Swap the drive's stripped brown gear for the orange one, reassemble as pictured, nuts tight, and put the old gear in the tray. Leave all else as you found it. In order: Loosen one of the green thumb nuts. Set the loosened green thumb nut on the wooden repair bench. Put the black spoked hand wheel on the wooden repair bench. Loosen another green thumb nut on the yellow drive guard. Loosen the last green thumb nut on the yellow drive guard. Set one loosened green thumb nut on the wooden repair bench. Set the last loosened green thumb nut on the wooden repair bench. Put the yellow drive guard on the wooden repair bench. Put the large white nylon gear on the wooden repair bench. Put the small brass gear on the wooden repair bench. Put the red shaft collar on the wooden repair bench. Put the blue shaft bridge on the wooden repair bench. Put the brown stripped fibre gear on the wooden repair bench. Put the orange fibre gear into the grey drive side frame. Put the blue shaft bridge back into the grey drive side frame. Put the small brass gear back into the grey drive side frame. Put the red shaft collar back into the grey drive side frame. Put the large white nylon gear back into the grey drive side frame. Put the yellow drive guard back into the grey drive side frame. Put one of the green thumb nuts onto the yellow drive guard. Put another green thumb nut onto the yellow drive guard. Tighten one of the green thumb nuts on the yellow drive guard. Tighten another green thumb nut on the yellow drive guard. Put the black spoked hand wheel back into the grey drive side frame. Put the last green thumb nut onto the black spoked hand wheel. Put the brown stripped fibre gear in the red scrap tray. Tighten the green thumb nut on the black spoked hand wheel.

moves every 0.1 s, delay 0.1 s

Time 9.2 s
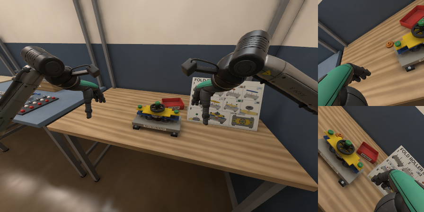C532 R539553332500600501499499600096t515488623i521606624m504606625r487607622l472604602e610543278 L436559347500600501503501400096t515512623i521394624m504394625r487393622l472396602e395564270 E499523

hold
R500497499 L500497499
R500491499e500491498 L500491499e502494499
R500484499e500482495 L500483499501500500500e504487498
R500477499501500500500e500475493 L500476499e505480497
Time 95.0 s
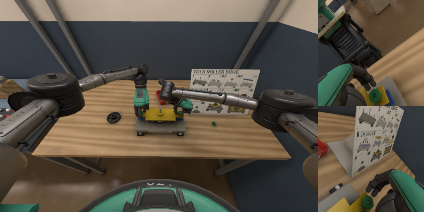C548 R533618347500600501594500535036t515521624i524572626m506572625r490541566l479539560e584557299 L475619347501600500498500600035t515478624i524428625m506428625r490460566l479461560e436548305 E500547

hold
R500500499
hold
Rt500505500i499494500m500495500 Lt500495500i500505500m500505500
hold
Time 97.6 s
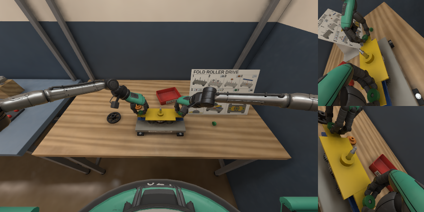C548 R532619346501600500441500581020t516529624i524563625m507564625r490542557l478541552e612539283 L474620347499600499404499472020t515471624i524437625m506436626r490459557l479459552e396546286 E500547

R501501502499470500500 L499501500500469500500i498509497r500499499l500499499
R501501502500470500500 L499501500500469500500
R501501501500466500500e494521504 L499501500500466501500
R500500501499462500500 L499501500500462501500
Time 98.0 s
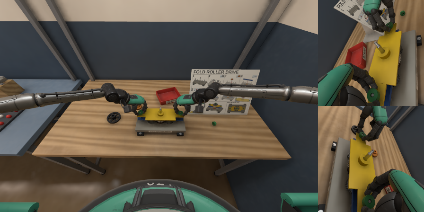C548 R533618346501600501411500546020t517529624i524563626m507564625r490543556l478542551e611537285 L475619347500600500427500432019t515471624i524436625m506436626r490458556l478458551e393544283 E500547

R500500501499458501500 L500501501500458500500
R500501501499452501500 L499501501501452500500
R500500501499448500500e464511528 L499500501501447501500
R500500501498446500500 L499500501500444501500
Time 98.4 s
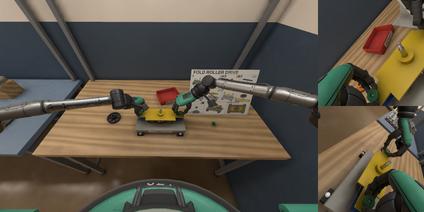C548 R533619347500600502401500487020t517529624i524563626m507564625r490543556l478542551e604546290 L475620347500600500478500403019t515471624i524436625m506436626r490457556l478458551e396550284 E500547

R499500501498445500500t498515495e451504529 L499500501500444501500e538518523
R499500501499445500500 L499500501500445501500
R499500501500445499500 L499500500500445501500e545517519
R499499501499445499500 L500500500499445500500
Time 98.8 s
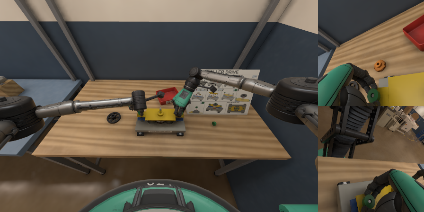C548 R533619346499600501439500421020t517529624i524563626m507565625r490543556l478542551e586548301 L474620347500600501554500416020t515472625i524437625m506437625r490457556l478458551e410558293 E500547

R498499501499451499500 L500500500499451501500e539506515
R498499500499471499500 L500500499499471501500
hold
R499499500500498499500
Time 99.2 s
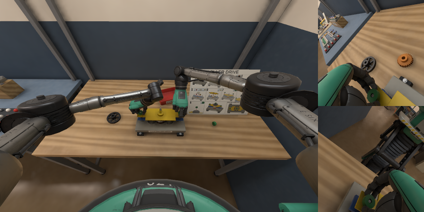C548 R533618346499600500499500400020t516529624i524563626m507565625r490543556l478542551e571547305 L474619347500600500594500466020t515471625i524437625m506437626r490457556l478458551e425561298 E500547

Re496496501
hold
R498499500
R498499500500501500500t499510497i499494498m500495498 Lt502488497i499505499m500505498
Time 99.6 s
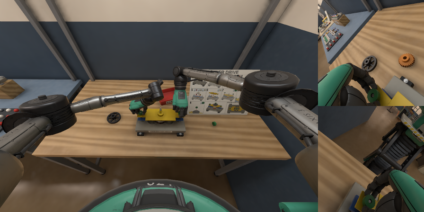C548 R533619347500600500500500400020t516529624i524563626m507565625r490543556l478542551e570547305 L475620347500600500594500466020t515471625i524437625m506437626r490457556l478458551e425561298 E500547

R498499500500502500500t500502500i500498500m500499500 L499500500500501500500t500497500i500501500m500501500e498495502
R499499500500503500500t500499500i500501500m500501500 L499499500500503500500t500501500i500499500m500499500e497492503
R499496499500505500500t500499500i500501500m500501500 L499496500500505500500t500501500i500499500m500499500e495490502
R499493499500508500500t500498500i499502500m500502500 L500493499500508500500t500501500i500498500m500498500e493489501
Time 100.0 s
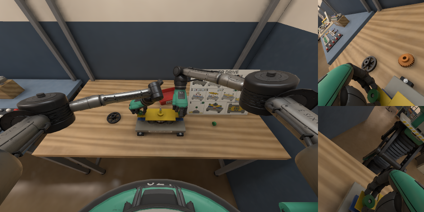C548 R533618347500600500498500400022t516528624i525564626m507566625r490543556l478542551e571547305 L474619347500600500594500465022t515473625i524436625m506436626r490457556l478458551e424559299 E500547

R500491499500513500500t500498500i500502500m500502500 L500491499500513500500t500502500i500497500m500497500e490489500
R501493499500522500500t500495500i499508499m500505500r500499502l500499501 L500493499500522500500t500506500i500493500m500493500r500501502l500501501e482489497
R500497499500537500500i500506499r500497503l500500503 L500496500500537500500t500505500r500503503l501503503e471486492
R500500499500550500500t499497500r500498506l500499503 L500499500500550500500t500503499r500502506l500501504e461487485
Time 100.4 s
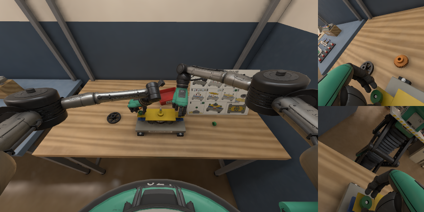C548 R533616346500600501479501402028t516525624i524568626m507569625r490542556l478542551e576546304 L475617347500600500585500447029t515476625i524432625m506432626r490458556l478458551e420555299 E500547

R501500500500556500500r500499504l501498506 L500500500500556499500r500501504l501503504
R501500500501557500500r500500503e551498474 L500499499500557499500r500500503l500501506
R500499499501557501500r500500502l500500503 L500498499500557499500r500500502
R500499499501556501500r500500502l500500502e544491470 L500499499500556500500r500500502
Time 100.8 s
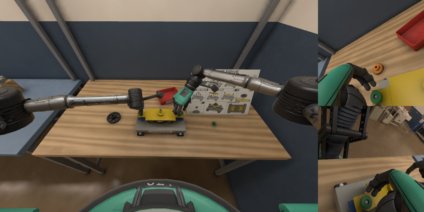C548 R533616346501600500417501444035t515522624i524572625m507572625r490540562l478539557e594546297 L475617347499600500525500403036t515479624i524428625m506428626r490460562l479461556e404549291 E500547

R501500499500553501500r500500502 L499501500500552499500r500500502
R501500500501549501500r500500502e527479478 L499500501499549499500r500500502
R500500500501541501500r500500502e515469489 L499499501499541499500r500500502
R500499500501533501500r500500502l501500501 L500498502500533498500r500500502
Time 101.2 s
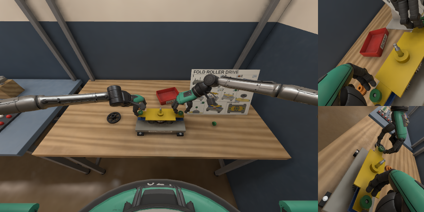C548 R533616347501600500401501517035t515522624i524572625m507572625r490540564l478539559e609541287 L475617346498600499451498413036t515479624i524428625m506428626r490460564l478461559e394543284 E500547

R501500499501528500500e501474499 L499500501500528498500e501492502
R500499500501527500500 L500498501500527499500
R500499499500527500500 L500499501500527500500
R500501498499527500500 L500501500500528500500
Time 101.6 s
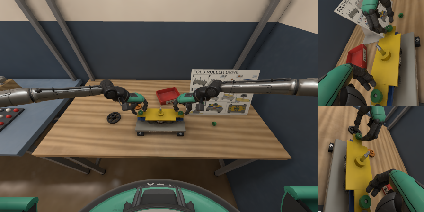C548 R533615346500600501418500558035t515522624i524572625m507572625r490540566l479539560e610529285 L474616346499600500418499442036t515479624i524428625m506428626r490460566l478461559e393540284 E500547

R499500500500528500500 L500500500500528499500e508507507
R499500501501528500500 L501499500500528499500
R500499501501535500500 L501499500500534500500
R500499501500546500500e490513511 L500500499499545500500
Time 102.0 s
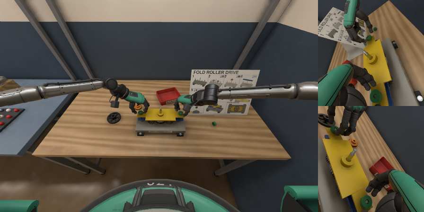C548 R533616346500600500447500585035t515522624i524572625m507572625r490540566l479539560e611531285 L475617347500600500402500479036t515479624i524428625m506428626r490460566l478461559e397543287 E500547

R499499501501554500500 L500500500499554500500e537510526
R499499501501557499500 L500500501500557499500
R499499501501557499500 L501498501500557500500
R500501500500557499500e459515527 L500500500499557501500e554501524
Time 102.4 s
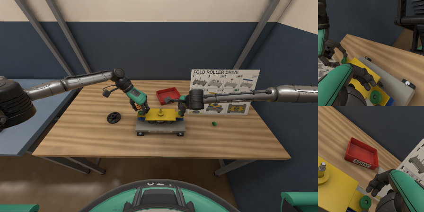C548 R533616346499600500516500599035t515522624i524572625m507572625r490540566l479539560e603536292 L475616347500600501413500548036t515479624i524428625m506428626r490460566l478461559e410547296 E500547

R500500499500557499500 L500499500500557501500
R499500499499557499500e457516520 L500500500500557501500
R499503498499546499500 L500503500500546502500
R499509498499526499500 L500509500500526502500
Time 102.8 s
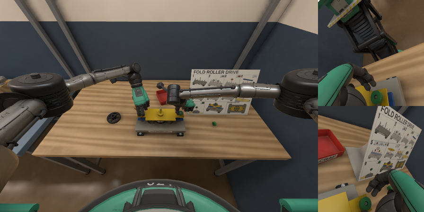C548 R533616347499600501583500555035t515522624i524572625m507572625r490540566l479539560e587543301 L475616346501600500476500597036t515479624i524428625m506428626r490460566l478461559e431547304 E500547

R500510499499510500500 L499510500501510501500
R500506499 L499506500501503501500
hold
hold
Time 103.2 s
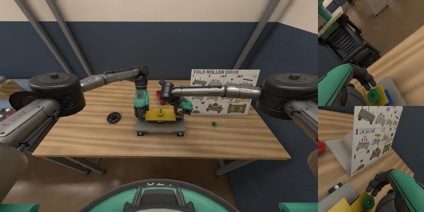C548 R533619346500600500594500534035t515522624i524572625m507572625r490540566l479539560e582547302 L475620346500600500500500600036t515479624i524428625m506428626r490460566l478461559e437548305 E500547

hold
Rt500504500i500496500m500495500 Lt500496500i499505500m500506499
hold
Rt500504500i500496500m500495500 Lt500496500i500505500m500506499
Rt500504500i500496500m500495500 Lt500496500i500505500m500505500
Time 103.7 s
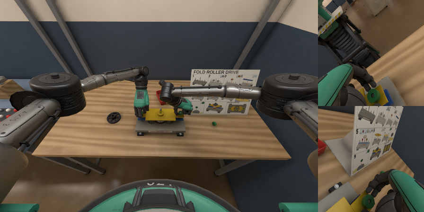C548 R533619346500600500594500534029t515525624i524569625m507568625r490540566l479539560e582547302 L475620347500600500500500600029t515476624i524432626m506432625r490460566l478461559e437548305 E500547

Ri500496500m500495500 Li500505500m500504500
Rt500499500i500496500m500495500 Lt499500500i500506500m500504500
Ri500496500m499500500 Li500501500m500501500
Ri500495500 Lt500493499i499503499m500503499r500500499
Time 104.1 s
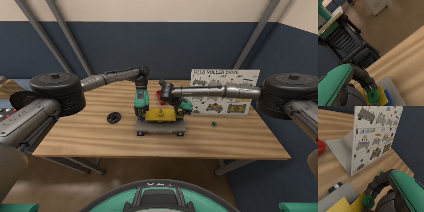C548 R533619346500600500594500534024t515525624i524565625m507564626r490540566l479539560e582547302 L475620346500600500500500600024t515475624i524437626m506436626r490460566l478461559e437548305 E500547

R499500500t500505499i499499499m500497498 Lt501485497i499506498m500505498r500500497l501500497
Rt501511498i499497499m500494498r500500497l500500498 Lt501482495i499508497m500508497
Rt501509499i499498499 Lr500500497
Rt501509498i499496499r500500497l501500497 Lt501483495i498510497m499510496r500500497l501499497
R500499500500488500500t501510498i499495499m500494498r500500497l501500497 L500499500500488500500e493498499
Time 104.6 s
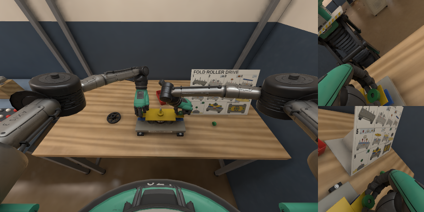C548 R533619346500600500594500534021t515528624i524564625m506563625r490540564l479540558e582547302 L475620347500600500500500600020t516472624i524437625m506436625r490460563l479461557e437548305 E500547

R500500501500467500500i499494498r500500497 L500500500500467500500r500500497
R500499501500452500500r500500497l500500498e533483488 L500500500500452500500i499510497m500508497r500500497l500500498
R500500500500446500500t500512497m500493498r500500497l500500498 L500500500500446500500e451501485
R500500500500445500500t501514496m500493497l500500498 L500500500500445500500
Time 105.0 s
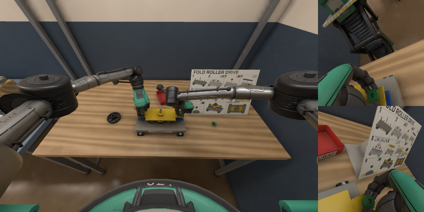C548 R533619347500600500573500568021t515527624i523563625m506563625r490540561l479540555e589543300 L475620347499600500461499592020t515472624i524437625m506437625r490460560l479460554e429549304 E500547

R500500499500445500500t501515495i499494498m500492497r500501497l500501498e538484476 L499500500500445500500r500499498l500499498e447497476
R500500499500446501500t501516495i499493498l500501498 L499500500501445499500
R500500499499446501500l500501498e529486476 L499500500501445499500
R501500499499449501500r500501499 L499500500501448499500t503483495r499499499l500499499
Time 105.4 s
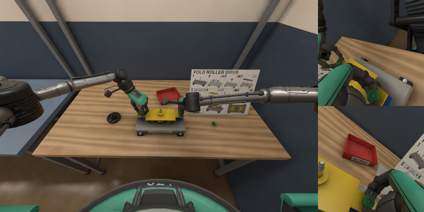C548 R533619346501600500503500600020t516528624i524564625m506563625r490541558l479540553e604537291 L475620347499600500407499537020t514472624i524438625m506437625r491460557l479459552e408548295 E500547

R501500499499455501500e510482490 L499500500501455500500e474483482
R500501499499461501500e497473501 L498500500501460500500e487487492
R501501499500467501500t500514496m499490496r499501499l500501499 L498500500501466500500t504483495r500498499e489478493
R502500500500474500500e488476507 L498500499501473500500
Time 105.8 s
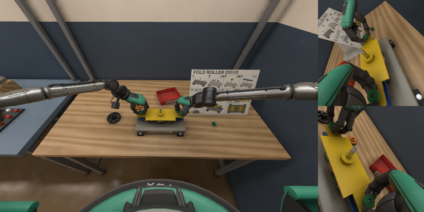C548 R533619346501600500439500580020t515529624i524564625m506564625r490541557l478541551e609529287 L475620347499600500404499471020t515472624i525438625m506437625r490459556l478458551e397543287 E500547

R501500500499479500500e496497504 L498500499501477500500e498481500
R501500500499480500500 L499501499500479500500
R501500500499479500500e510529494 L499500499500479501500
R500501499499476500500e508537495 L499501499500476501500
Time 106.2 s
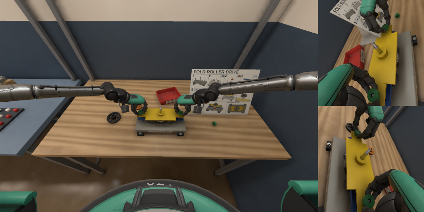C548 R533618346500600501416500554020t516529624i524564625m506563625r490542556l478542551e607525288 L475619347500600500421500439020t516471624i525437626m506437625r490457556l478458551e395535286 E500547

R500500499499470500500e503541497 L499501499500470501500
R500500499499465500500 L499500499500464500500
R500500499498459500500 L499500500500458500500
R500501499498452500500 L500500500501451501500e517515514
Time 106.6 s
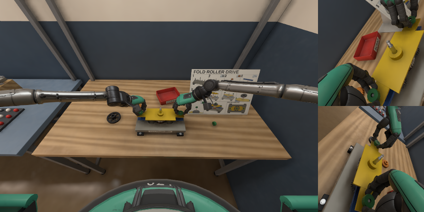C548 R533618346501600501401500515020t516529624i524564625m506563625r490542556l478542551e608540287 L475619346500600500452500412020t516471624i525437626m506437625r490457556l478458551e395539285 E500547

R500500499499447500500 L500500500501447501500
R501500499499445500500 L500500500501445501500e534515524
R501500499499445500500 L500500500500445501500
R500500500499445500500t499512497i499494499m500492497r500501500e450502523 L500499500500445501500e542516522
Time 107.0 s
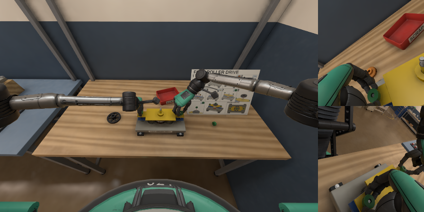C548 R533618346500600501416501445020t515529624i524564625m505563625r490542556l478542551e594546297 L475619347501600500523500403020t516472624i525437625m506437625r490457556l478458551e404545292 E500547

R500500500499445499500t499509498i500496499m500493498e449496519 L500499499499444501500
R500499500500445499500t499511498i500495499 L501499499499444501500
R500499500500457499500t500513497m500492497 L501499499499457501500
R500499500500478499500t501515496i499494498m500491496 L501499499500478501500
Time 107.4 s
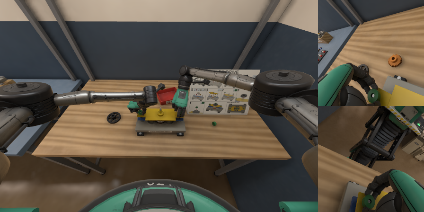C548 R533619346499600500481500402020t514528624i524564625m505563626r490543556l478542551e574546305 L475619347501600500586500449020t516472624i525438625m506438625r490457556l478458551e421553300 E500547

Rt501515495
Rt500510497i499496499m500493497
R501500500500500500500
hold
Rt500511497
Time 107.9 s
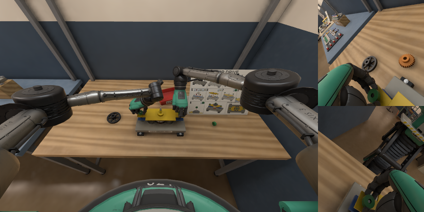C548 R533619346500600500500500400020t514528624i524564625m505563625r490543556l478542551e571546306 L475619347500600501594501466020t516472624i525438625m506437625r490457556l478458551e425555301 E500547

Rt501513497i499494499m500492497
Rt501514496i499493498m500491496
Rt501515496
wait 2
R500499500500501500500t500508498i499497499m500495498 L501499499500501500500t501491498i498505498m500504498
R500499500500502500500t500499500i500500501m500500501 L501498499500502500500t499500500i500501500m500501500
R501497500500504500500i500501500m500501500e502495500 L501495499500504500500t500501500i500499500m500499500
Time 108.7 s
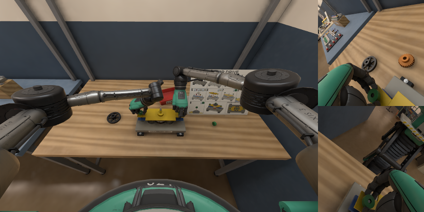C548 R533619346500600500499500400020t514528624i524564625m505563625r490543556l478542551e571546306 L475619346500600500594501465020t516472624i524437625m506437625r490457556l478458551e425555301 E500547

R500494499500507500500t500498500i500501500m500501500 L500493499500507500500t500502500i500499500m500499500
R500492499500512500500t500498500i500502499m500502499 L500491500500512500500t500502500i500499500m500498500
R500492499501519500500t500497500i500503500m500502500 L501492500500519500500t500503500i500498500m500498500
R500495500501534500500t501495500i500506500m500507500r500500503l500499503 L500494500500534500500t500505500i500492499m500492499r500501504l500501503e475484494
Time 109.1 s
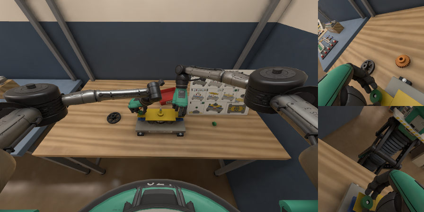C548 R533616346500600500485500401025t514526624i524566625m505566625r490543556l478542551e573544305 L475617347500600500588500453025t515475624i525435626m506435626r490457556l478458551e423553300 E500547

R501498500501548500500t501496500r500499504 L499498500499548500500t500503500i499493499m500494499r500501503e464481488
R501500499500555501500t501498500m501504500r500497505l501498506e548498482 L499500500499555500500i499495500r500502507l501502506
R500500499500557501500r500498506l500499504 L500500499500556500500i499499500r500501504l500501504
R500499500500557501500r500500504l500500503 L500500499500557499500l500500503e459483474
